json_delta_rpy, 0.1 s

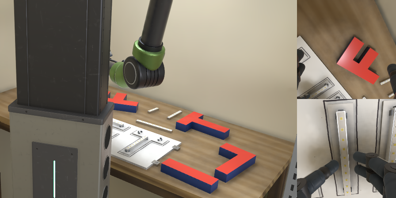R 408 125 44, -3 -4 -100, -36 -93 5, 22, tips 0 -21 146, 12 19 147, -12 19 147. L 650 143 206, 16 -5 -99, 48 -87 12, 126, tips 0 75 145, 12 -74 147, -12 -74 147. Base. Camera -1185 -381 796, 92 14 -38, 18 -98 7

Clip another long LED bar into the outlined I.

{"right": {"position": {"x": 0.0, "y": 0.0, "z": 1.0}, "rotation": {"roll": 0.0, "pitch": 0.0, "yaw": -0.2}, "grip": 0.10}}
